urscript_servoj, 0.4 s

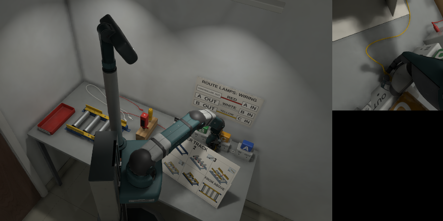R joints -40 80 57 40 -119, 560 372 35, 59 -19 -78, -72 31 -62, 0, tips 17 35 106, 19 56 108, 7 45 62. Torso joints 784. Base. Camera 54 -599 1473, 10 67 -73, 100 -7 7
servoj([-0.6990, 1.4027, 1.0003, 0.6900, -2.0744])
rq_move(255)
set_thumb([0.017, 0.035, 0.106])
set_index([0.019, 0.056, 0.108])
set_middle([0.007, 0.045, 0.062])
set_torso([0.784])
set_base([0.000, 0.000, 0.0000])

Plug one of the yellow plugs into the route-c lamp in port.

servoj([-0.6999, 1.4003, 1.0037, 0.6898, -2.0732])
set_thumb([0.019, 0.052, 0.097])
set_index([0.023, 0.038, 0.095])
set_base([0.000, 0.000, -0.0003])
